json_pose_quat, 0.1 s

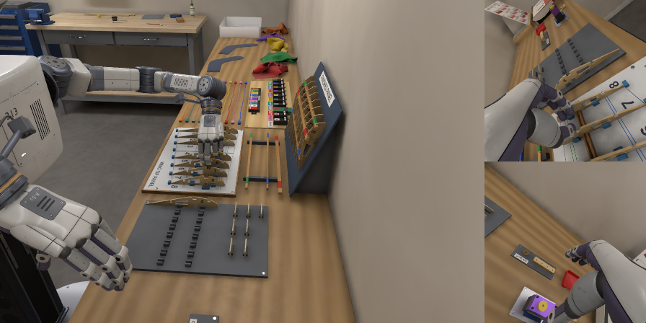R 450 -396 263, 0 -1 -100, 100 0 0, 96, tips 15 -12 123, 21 106 124, 4 106 125, -13 107 122, -28 104 102. L 520 191 74, 2 -8 -100, -6 100 -8, 10, tips 15 -35 124, 24 -60 125, 7 -59 125, -10 -40 64, -22 -40 58. Base. Camera 691 -707 646, -6 84 -54, 100 7 1
{"right": {"position": [0.450, -0.396, 0.263], "rotation": [0.004, 0.707, 0.707, -0.001], "gripper": 0.096, "thumb": [0.015, -0.012, 0.123], "index": [0.021, 0.106, 0.124], "middle": [0.004, 0.106, 0.125], "ring": [-0.013, 0.107, 0.122], "little": [-0.028, 0.104, 0.102]}, "left": {"position": [0.520, 0.191, 0.074], "rotation": [0.007, -0.031, 0.999, -0.038], "gripper": 0.010, "thumb": [0.015, -0.035, 0.124], "index": [0.024, -0.060, 0.125], "middle": [0.007, -0.059, 0.125], "ring": [-0.010, -0.040, 0.064], "little": [-0.022, -0.040, 0.058]}, "base": [0.000, 0.000, 0.000]}

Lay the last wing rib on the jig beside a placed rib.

{"right": {"position": [0.450, -0.397, 0.263]}, "left": {"position": [0.516, 0.159, 0.085], "rotation": [0.005, -0.022, 0.999, -0.034], "thumb": [0.014, -0.034, 0.124], "ring": [-0.010, -0.040, 0.066]}}
